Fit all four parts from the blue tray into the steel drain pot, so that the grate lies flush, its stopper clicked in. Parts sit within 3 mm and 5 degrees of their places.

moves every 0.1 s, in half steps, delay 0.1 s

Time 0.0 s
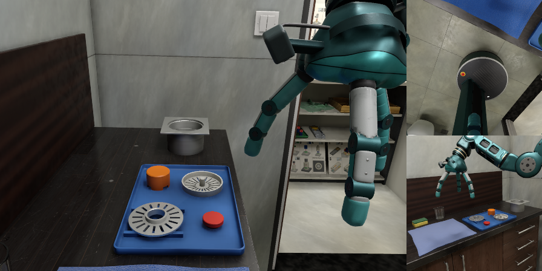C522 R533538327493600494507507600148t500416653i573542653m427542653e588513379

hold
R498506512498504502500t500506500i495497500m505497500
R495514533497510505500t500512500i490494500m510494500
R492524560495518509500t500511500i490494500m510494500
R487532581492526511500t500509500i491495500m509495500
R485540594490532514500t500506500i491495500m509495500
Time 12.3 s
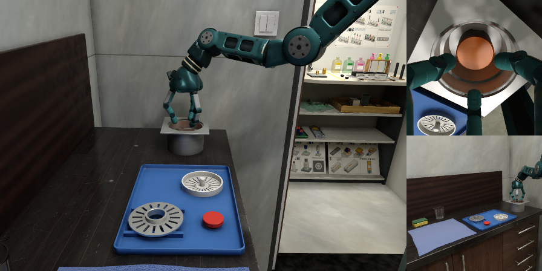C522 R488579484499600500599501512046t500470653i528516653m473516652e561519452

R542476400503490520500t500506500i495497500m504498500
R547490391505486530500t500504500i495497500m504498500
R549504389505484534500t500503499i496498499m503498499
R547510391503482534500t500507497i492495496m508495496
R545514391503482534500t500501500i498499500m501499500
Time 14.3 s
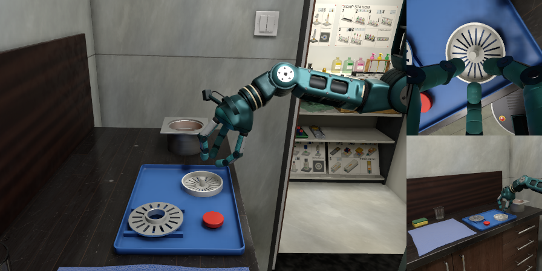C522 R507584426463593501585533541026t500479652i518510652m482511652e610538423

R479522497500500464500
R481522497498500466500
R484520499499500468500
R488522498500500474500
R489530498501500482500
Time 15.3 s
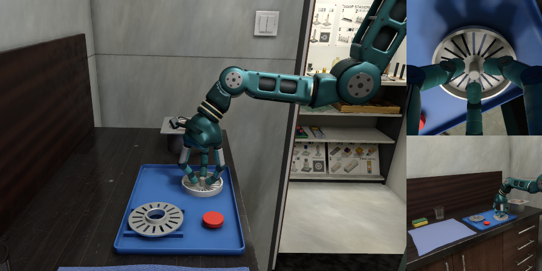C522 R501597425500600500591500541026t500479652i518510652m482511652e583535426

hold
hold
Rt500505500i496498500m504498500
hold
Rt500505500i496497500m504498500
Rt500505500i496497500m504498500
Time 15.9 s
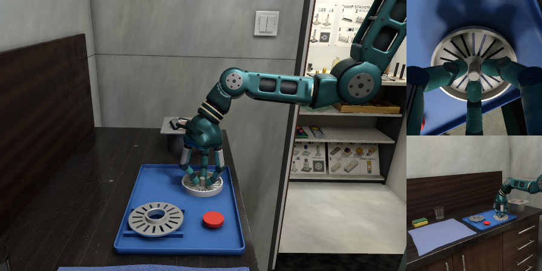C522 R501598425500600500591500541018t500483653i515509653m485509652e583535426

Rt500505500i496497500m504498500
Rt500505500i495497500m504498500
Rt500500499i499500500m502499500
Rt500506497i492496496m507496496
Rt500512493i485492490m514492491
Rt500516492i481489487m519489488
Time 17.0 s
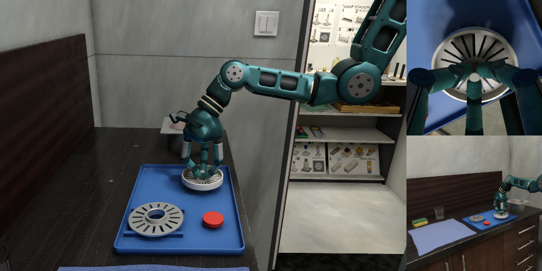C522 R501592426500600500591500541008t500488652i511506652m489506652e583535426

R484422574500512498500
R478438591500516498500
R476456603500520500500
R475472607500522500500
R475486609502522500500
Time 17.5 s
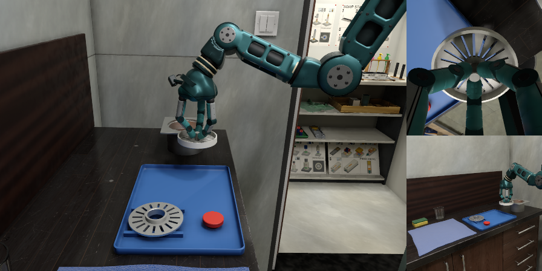C522 R496574446500600499595500530008t500488652i511506652m489506652e575532433

R475496609502520500500
R475504609502518500500
R476510603500514500500
R478514591500508500500
R483516572
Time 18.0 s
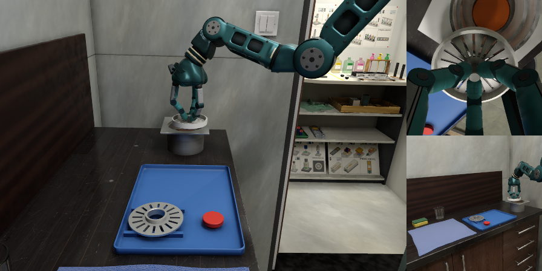C522 R490573474500600499599500514008t500488652i511506652m489506652e565524446

R488514551
R493510530
R498504512
hold
hold
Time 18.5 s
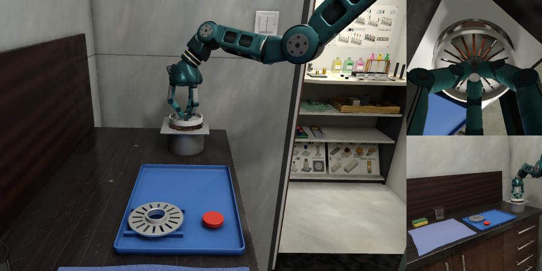C522 R488576486500600499599500513008t500488652i511506652m489506652e561519453

R500510498
R498518500
R498524500
R498524500
R500524498
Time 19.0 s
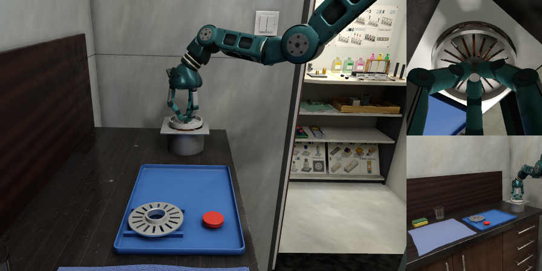C522 R487579486500600500599500513008t500488652i511506652m489506652e560518453

R500522498
R500522500
R500520500
R500518502
R500512500
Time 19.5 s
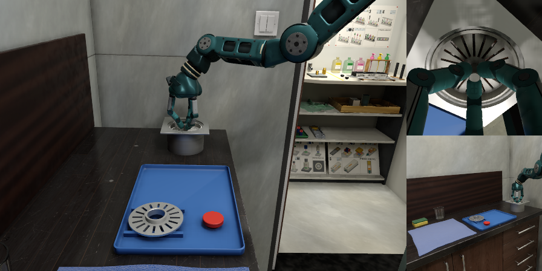C522 R487585486500600500599500513008t500488652i511506652m489506652e560518453

R500506500
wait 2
Rt500507497i491494495m509494495
R500500500t500501500i499500500m501500500
Rt500499500i501500500m499500500
R500500500t500499500i501501500m499501500
Rt500498499i501501499m498501499
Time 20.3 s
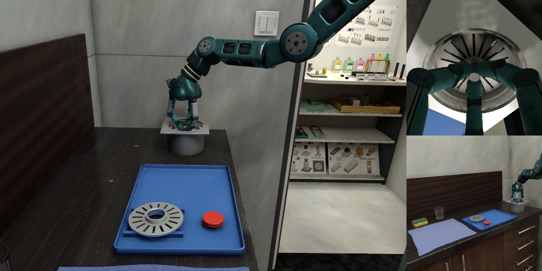C522 R487587486500600500599500513012t500487653i512507653m487507652e560518453

Rt500497499i502501499
Rt500494500i505503500m495503500
Rm496502500
Rm497502501
hold
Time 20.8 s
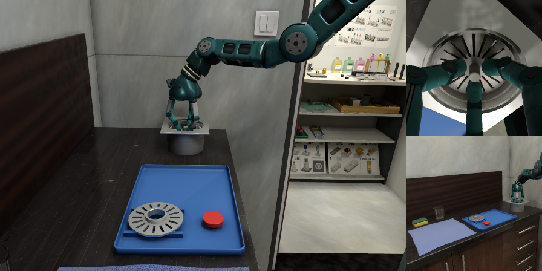C522 R487587486500600500599500513023t500480652i517510652m483510652e560518453

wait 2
R500476500t500494500i505503500m496503500
R503452491t500489500i509505500m491505500
R512444460500500502500t500485500i513507500m487507500
R524452423501498504500
R532466400499490508500
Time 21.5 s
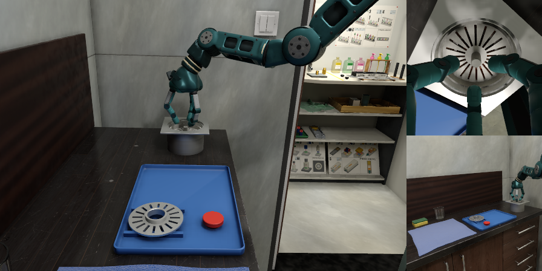C522 R488579483499600500599501513043t500470653i525515653m475515653e562521451

R535478391500484514500
R537488389499480518500
R537492391499476520500
R535498391498474523500
R535500391498476523500
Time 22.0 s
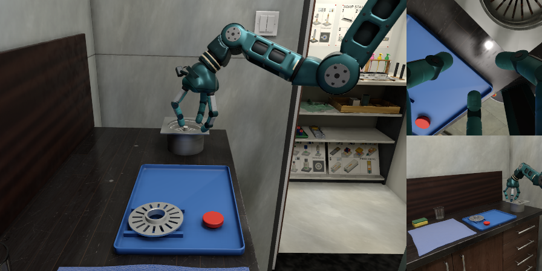C522 R496573456486599500595514527056t500464652i531518653m469518653e580533435

R535504391498476523500
R535506391500476522500
R535510391500476522500
R535512393498476523500
R535516393498476523500
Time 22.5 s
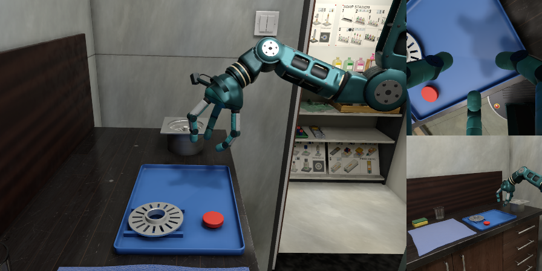C522 R504574427467594494583532546056t500464652i531518653m469518653e602538424

R534520395498476523500
R534524397497476521500
R531528406497476521500
R524526423499482516500
R517524445500488512500
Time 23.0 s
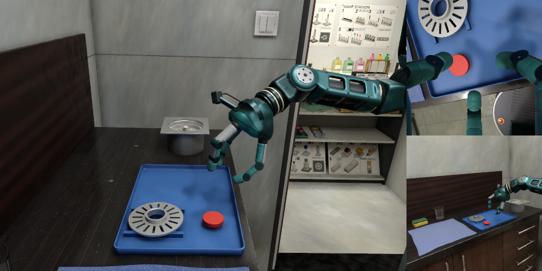C522 R513579400451586485563547562056t500464652i531518653m469518653e618538424

R509514470499492506500
hold
hold
R493504495503500491500
R489510492505500481500
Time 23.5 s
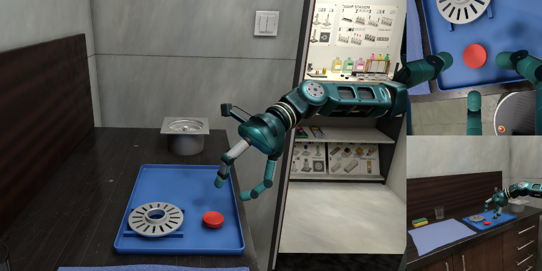C522 R515582392447583481556550566056t500464652i531518653m469518653e620537426

R482514491510500472500
R480518489511500468500
R478518489513500466500
R480520491512500464500
R480520491513500466500
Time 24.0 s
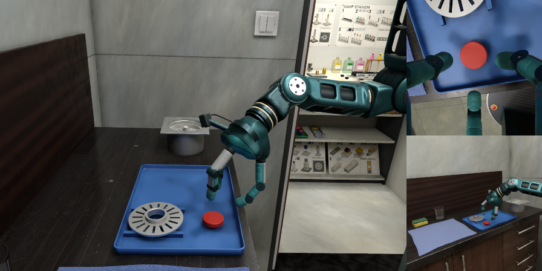C522 R511586390469594488566530569056t500464652i531518653m469518653e606538423

R482520491513500468500
R487520492512500472500
R489522494510500476500
R491528495505500483500
R491532495503500491500
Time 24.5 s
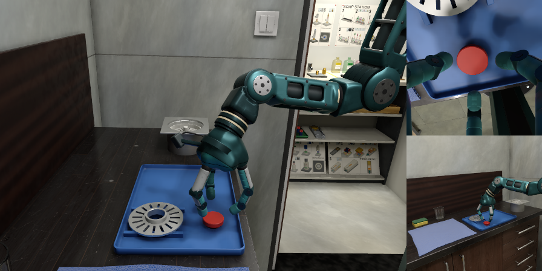C522 R508592388496600499571504570056t500464652i531518653m469518653e587536418

R496530499
R498522498500500500500
R500514500
hold
R500500500
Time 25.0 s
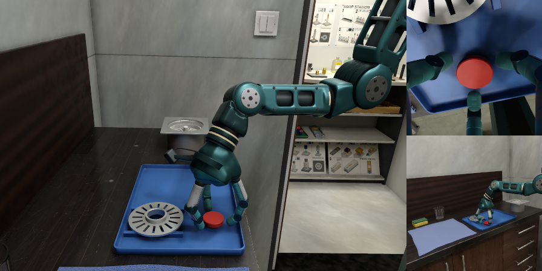C522 R507599387500600500571500570056t500464652i531518653m469518653e583535417

hold
Rt500503500i497499500m503498500
Rt500505500i496497500m505497500
Rt500505500
Rt500505500i496497500m505497500
Rt500505500i496497500m505497500
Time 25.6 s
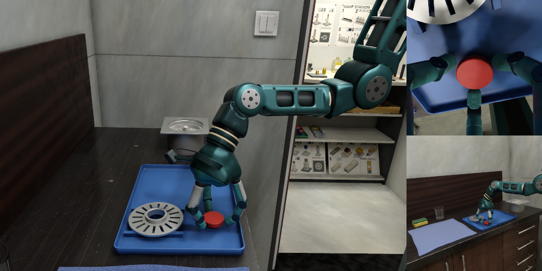C522 R507599387500600500571500570046t500469652i528516653m473516653e583535417

Rt500505500i496497500m505497500
Rt500501500i498499500m501500500
Rt500509497i488493495m512493495
Rt500518492i477487488m523487487
Rt500525487i470482481m531482480
R500498500t500524488i471483482m530483481
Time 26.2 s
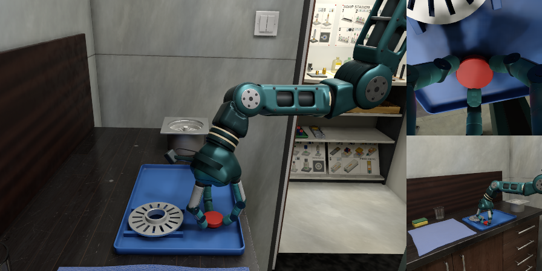C522 R507599387500600500571500570038t500473652i524514652m477513652e583535417

R496484501i471483483m529483483
R488468500
R464454500
R437450498
R415462498
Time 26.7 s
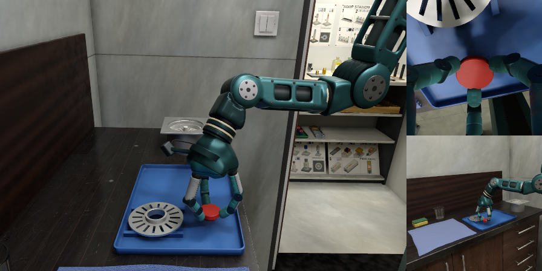C522 R504593388500600500571500570037t500473652i524514652m477513652e580534417

R406482497
R415500498
R429508497
R449514498
R464512500
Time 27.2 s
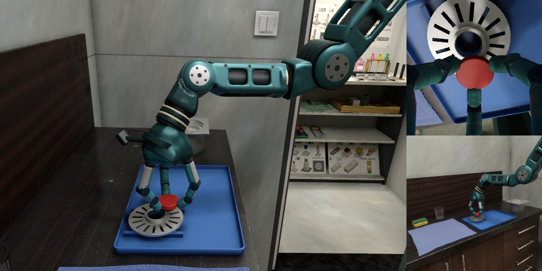C522 R482589387501600500571500570037t500473652i524514652m477513652e559523413

R484508501
R494502501
hold
hold
hold
R502504500
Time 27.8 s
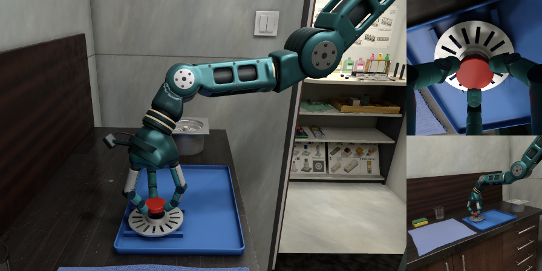C522 R477591387500600500571500570037t500473652i524514652m477513652e553519412

R502508500
R502512498
R500510498
R502510500
R500510500
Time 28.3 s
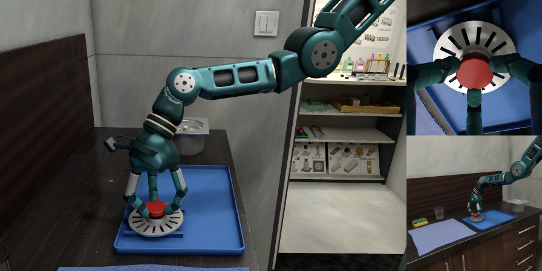C522 R478593387500600500571500570037t500473652i524514652m477513652e553518412

R500510500
R500510500
R500510500
R500512502
R500516502
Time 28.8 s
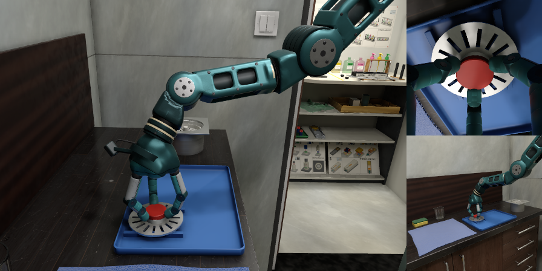C522 R478595387500600500571501570037t500473652i524514652m477513652e552518412

R500520500
R502524500
R502526502
R502530502
R502532500
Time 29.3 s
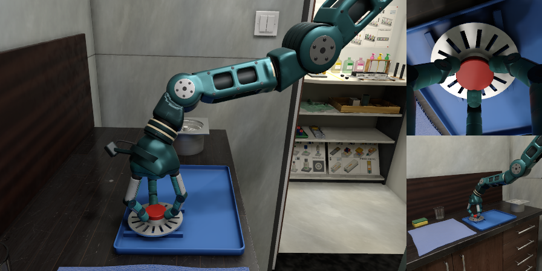C522 R477595387499600499571501570037t500474651i524514651m477513651e551516412

hold
R491506497500500498500
hold
R491510497500500500500
hold
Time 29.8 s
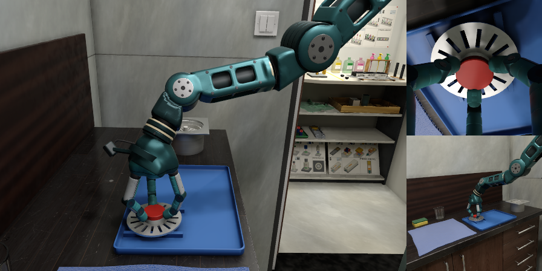C522 R476595386499600499571502570037t500473651i523514651m477513651e550516412

hold
hold
hold
hold
R504492510
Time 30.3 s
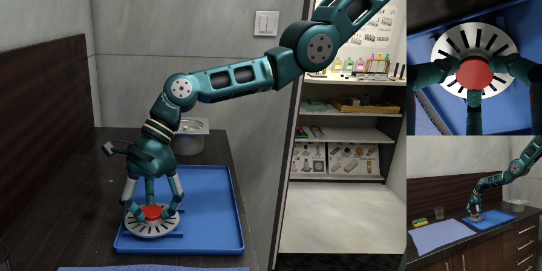C522 R476595386498600499571502570037t500473651i523514651m477513651e550516412

R506474521
R505452546
R507442570
R511442593500504500500
R510450602500510500500
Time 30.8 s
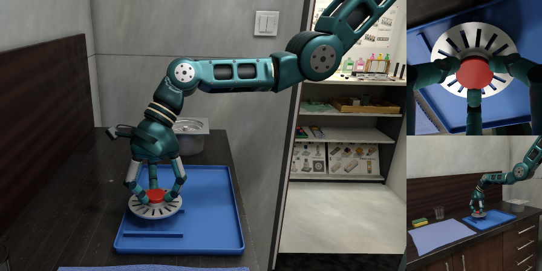C522 R477588395499600499571501570037t500473651i523514651m477513652e556521417

R511460604502518498500
R511466604502526498500
R511470604502530498500
R511474606502532500500
R511476608502532500500
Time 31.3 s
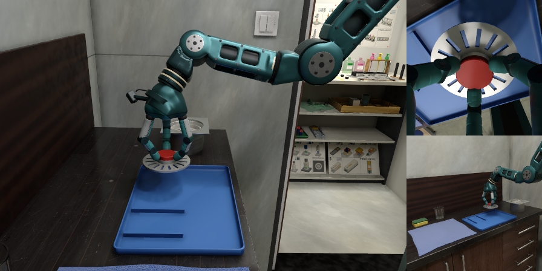C522 R480578422499600500582501557037t500473651i524514651m477513652e561525427

R511478608500532498500
R512482610500532498500
R511486608502532500500
R511490608502532500500
R511492608502530500500
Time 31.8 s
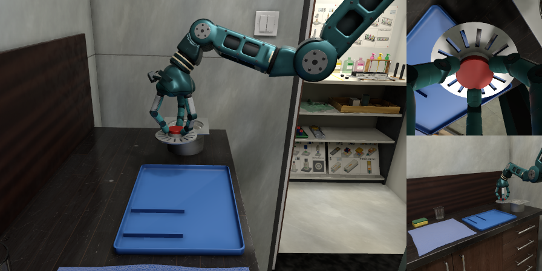C522 R484573450500600500595500530037t500473651i524514651m477513652e563525437

R511498608502522500500
R513504605502516500500
R511508593
R509512578
R505514556500500500500
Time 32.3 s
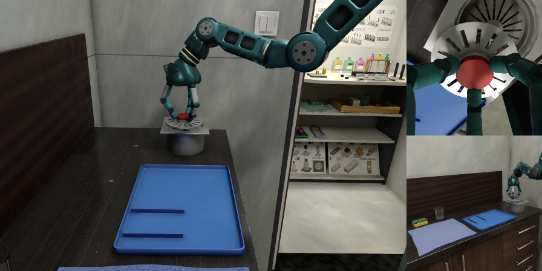C522 R487574477501600500599499512037t500473651i524514651m477513652e562522448

R506514538
R503508518
R501500506
hold
hold
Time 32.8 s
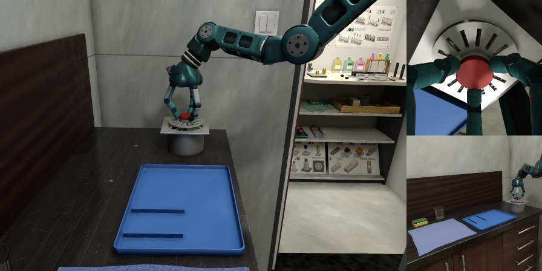C522 R488577486501600500599499512037t500473651i523514651m477513652e561519453

R500504498
R499512496
R499514496
R500512498
R500508500
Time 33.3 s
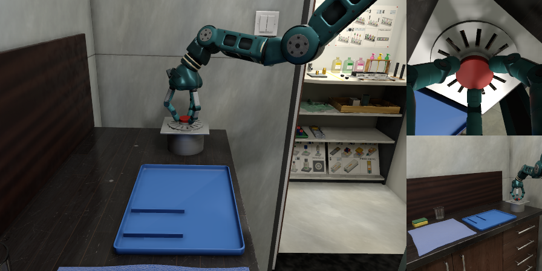C522 R488579486501600500599499512037t500473651i523514651m477513652e561519453

R500504500
R500502500
hold
Ri472482483
hold
R500498500
Ri472482483
Ri472482483
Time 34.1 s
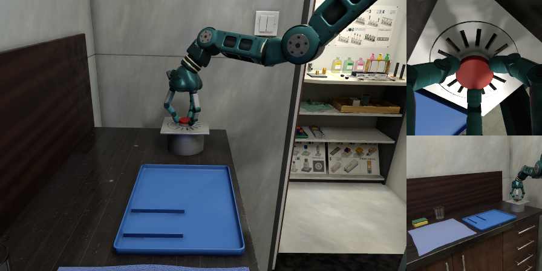C522 R488580486501600500599499512037t500473651i523514651m477513652e560519453

Ri472482483
Ri472482483
Ri472482483
R500498500i472482483
Ri472482483m529482483
Rt500522490i473483484m528483484
R500500500t500511496i486491494m514491494
R500502500t500499500i500500501m501500500
Ri501500500m499500500
Rt500499500i501501500m499501500
R500504500t500499499i501501499m499501499
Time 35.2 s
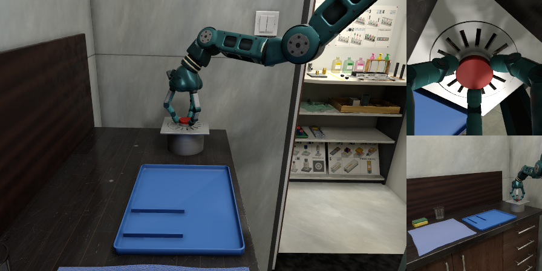C522 R488580486500600500599500512041t500471652i525515652m475514652e560519453

Rt500497500i502501500m498501500
Rt500494500i505503500m495503500
Rt500495501i504502500
hold
Ri501501500
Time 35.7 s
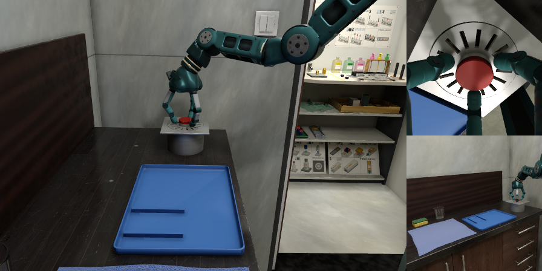C522 R488581486501600500599499512052t500465652i530517652m471517652e560519453

hold
hold
R500478500t500496500i504502500m496502500
R502456500502500502500t500490500i509505500m492505500
R510442498506504511500t500485500i513507500m487507500
R522442496507506521500t500483500i515509500m485509500
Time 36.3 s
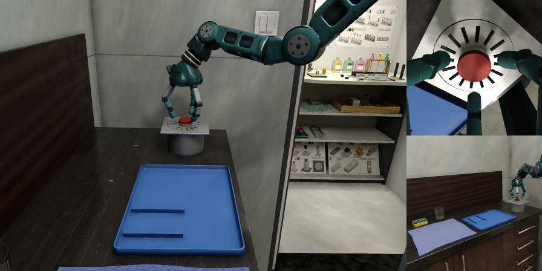C522 R488575486499600501599501512066t500458652i535520652m465520652e561519452

R530448495511508529500t500486500i513508500m487508500
R532456497513508532500
R532462497513510532500
R530462495513510532500
R530462495514510534500
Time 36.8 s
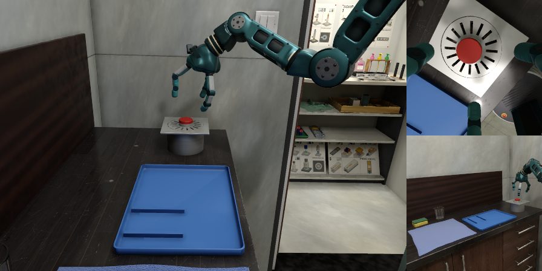C522 R494562485474596513596526506099t500442652i550529652m450529652e577530444

R530464497513508532500
R528466497513508530500
R524470496510506527500
R518476497507506521500
R510482500506504513500
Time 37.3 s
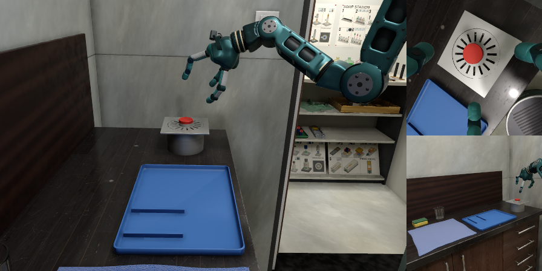C522 R501553484451583526586550504100t500442652i550529652m450529652e593537434

R504490499503502508500
hold
R500500500
hold
hold
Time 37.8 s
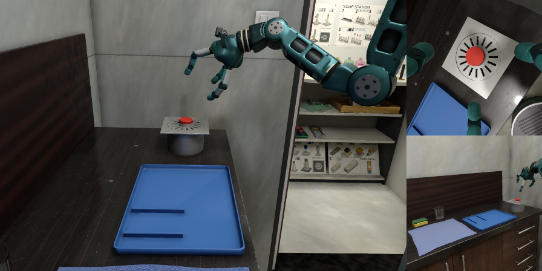C522 R502551484447580528584554504100t500442652i550529652m450529652e596537431

hold
hold
hold
hold
hold
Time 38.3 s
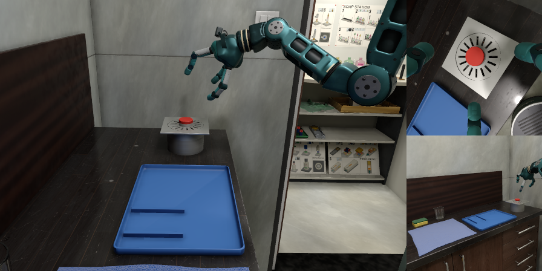C522 R502551484447580528584554504100t500442652i550529652m450529652e596537431

done
